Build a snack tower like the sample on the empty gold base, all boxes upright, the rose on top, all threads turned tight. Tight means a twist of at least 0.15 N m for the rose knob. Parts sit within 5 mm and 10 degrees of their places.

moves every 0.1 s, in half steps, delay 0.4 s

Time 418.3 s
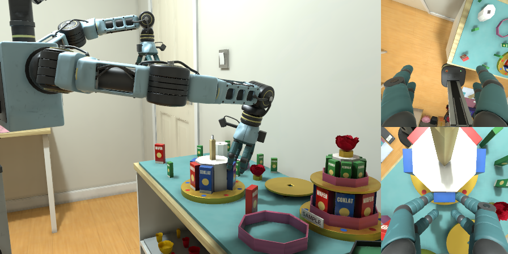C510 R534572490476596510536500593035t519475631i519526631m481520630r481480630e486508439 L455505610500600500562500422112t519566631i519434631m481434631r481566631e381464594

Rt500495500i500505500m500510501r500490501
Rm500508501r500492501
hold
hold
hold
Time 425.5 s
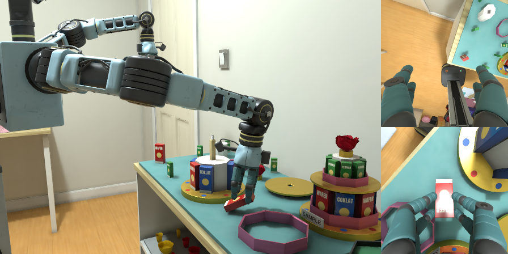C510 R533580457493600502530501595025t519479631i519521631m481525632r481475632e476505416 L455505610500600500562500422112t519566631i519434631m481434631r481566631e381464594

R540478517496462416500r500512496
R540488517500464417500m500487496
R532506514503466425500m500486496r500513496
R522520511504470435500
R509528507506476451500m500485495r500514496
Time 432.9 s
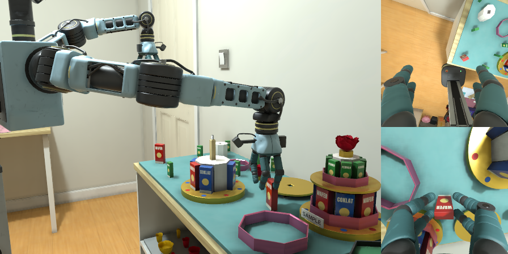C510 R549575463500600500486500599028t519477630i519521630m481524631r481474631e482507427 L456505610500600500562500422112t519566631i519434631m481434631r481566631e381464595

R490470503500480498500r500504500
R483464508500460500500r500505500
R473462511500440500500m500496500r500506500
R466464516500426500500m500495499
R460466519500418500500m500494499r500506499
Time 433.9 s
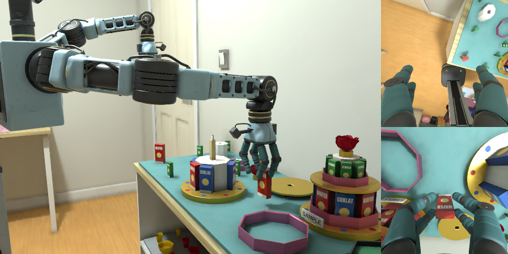C510 R544567466501600500449500586028t519478631i519522631m481526632r481476632e480505422 L455505610500600500562500422112t519566631i519434631m481434631r481566631e381464595

R454476520500416500500m500491497
R454478520500416500500r500508497
R454486522500416500500m500491497
R456498521500416500500m500491497r500509497e497492492
R462512519500424500500
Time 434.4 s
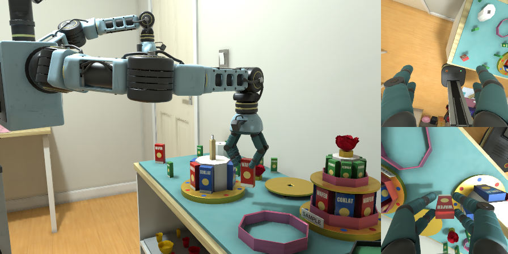C510 R536562470500600500409500542028t519478631i519522631m481525632r481476632e478503418 L456505610500600500562500422112t519566631i519434631m481434631r481566631e381464595

R471520514500434502500m500490497r500510497
R481524506500450502500
R488522503500464500500m500489498r500511497
R492516501500478500500
hold
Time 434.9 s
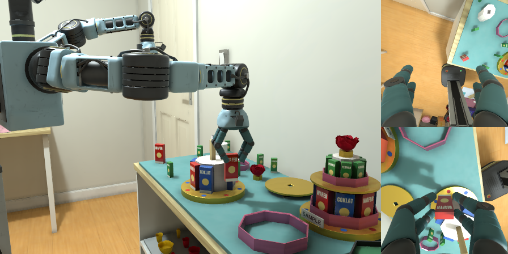C510 R527560474500600500401500485028t519478631i519522631m481524631r481475631e476502416 L455505610500600500562500422112t519566631i519434631m481434631r481566631e381464594

Rr500512497
Rm500488497
hold
Rr500513497
R498502500m500487497
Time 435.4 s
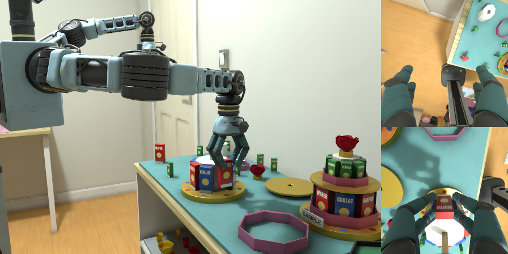C510 R525565475500600500408500461028t519478631i519522631m481524631r481476631e476503415 L456505610500600500562500422112t519566631i519434631m481434631r481566631e381464594

R498512500502504500500
R498522500502504502500r500513497
R496526502m500486496r500514497
R496524502
R497518504
R498512502t500489500i500511500m500497497r500503498
Rm500499498r500501498
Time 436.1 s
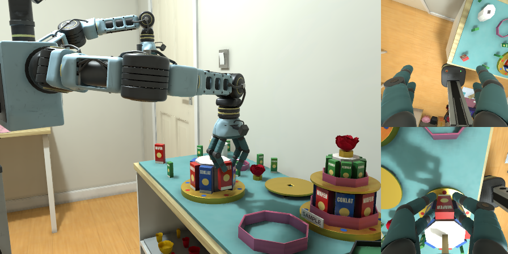C510 R525567475499600501408499462028t519478631i519522631m481524632r481476631e476503415 L455505610500600500562500422112t519566631i519434631m481434631r481566631e381464594

Rm500500498r500500498
Rm500501499r500499498
R496498500m500502499r500498499
Rm500503500r500497500
R499498494502500500500m500504501r500495501
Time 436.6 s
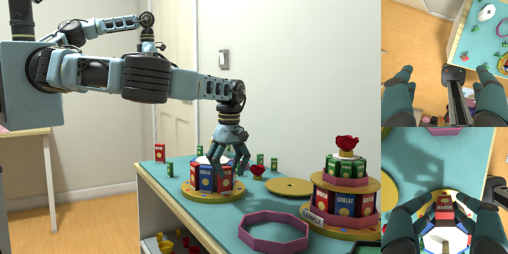C510 R525570475499600501407499462047t519468631i519531631m481526630r481474631e476504416 L456505610500600500562500422112t519566631i519434631m481434631r481566631e381464594

R504502483504498500500m500505501r500495501
R511506472506498499500r500496501
R518510464510498501500m500503501
R529520470513498504500
R543536487517500506500r500499500
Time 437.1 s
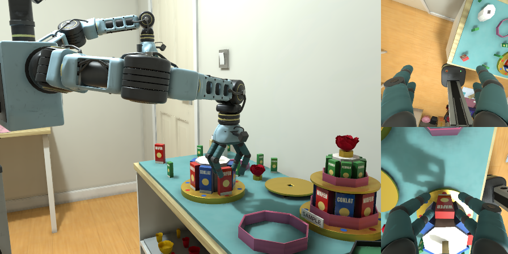C510 R525570475499600502407499462049t519467631i519533631m481529630r481471630e476504416 L455505610500600500562500422112t519566631i519434631m481434631r481566631e381464594

R545542507515500506500
R535534524
R516520532
R498506532
R490500529
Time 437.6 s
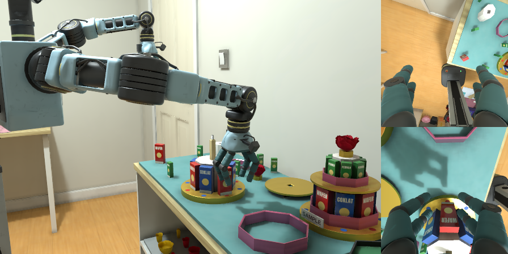C510 R532576470495599511408500461049t519467631i519533631m481533631r481468631e476505416 L455505610500600500562500422112t519566631i519434631m481434631r481566631e381464594

R487498526
R489498522
R492498515
R493498511
hold
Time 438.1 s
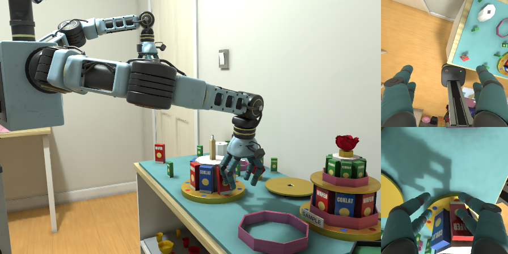C510 R533578476495599513408500461049t519467631i519533631m481533631r481467631e478507420 L455505610500600500562500422112t519566631i519434631m481434631r481566631e381464595

hold
hold
R499492494
R502482486
R507458477498500498500
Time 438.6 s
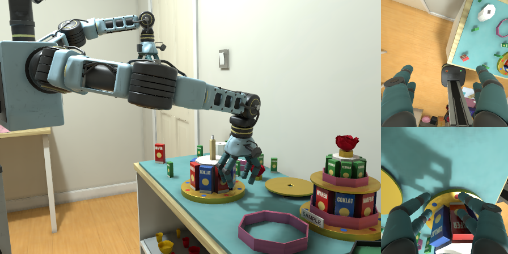C510 R532578478495599513408500461049t519467631i519533631m481533631r481467631e479507421 L456505610500600500562500422112t519566631i519434631m481434631r481566631e381464594

R507434471494500497500
R500412470494506497500
R488398471492514497500
R474384471492524497500
R464372472490530497500
R456364471490534497500
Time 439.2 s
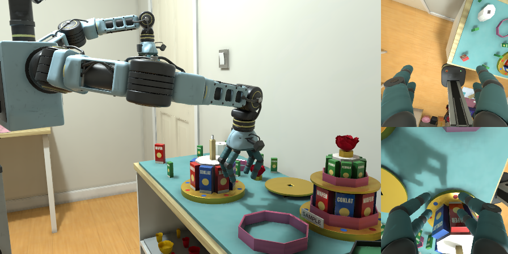C510 R533572475496599511408500461049t519467631i519533631m481533631r481467631e478506419 L456505610500600500562500422112t519566631i519434631m481434631r481566631e381464595

R454362471490534499500
R456374473490530499500
R461392475490526501500
R467420480492520501500
R472442483494516503500
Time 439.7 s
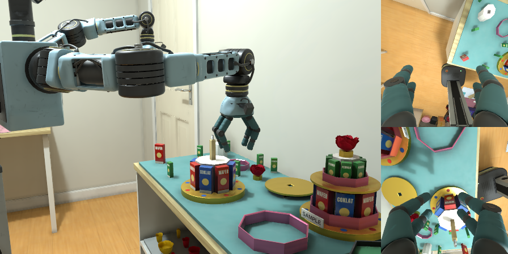C510 R528545468500600505402501480049t519467631i519533631m481533631r481467631e473499411 L455505610500600500562500422112t519566631i519434631m481434631r481566631e381464594

R481466490
hold
R494494499
hold
hold
